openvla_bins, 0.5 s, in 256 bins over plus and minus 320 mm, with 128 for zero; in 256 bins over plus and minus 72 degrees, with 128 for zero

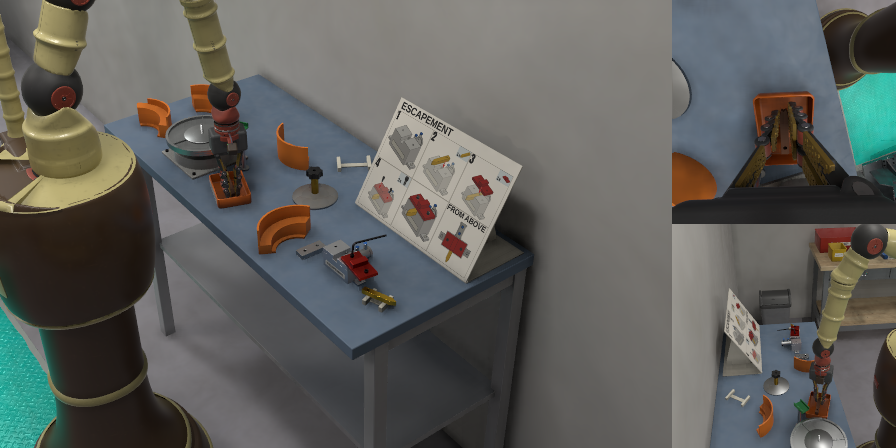R -273 -92 2466, 1 82 57, -96 17 -23, 13. Base. Camera 1380, -1 -82 -58

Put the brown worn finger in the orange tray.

128 131 130 128 128 128 0 128 128 128
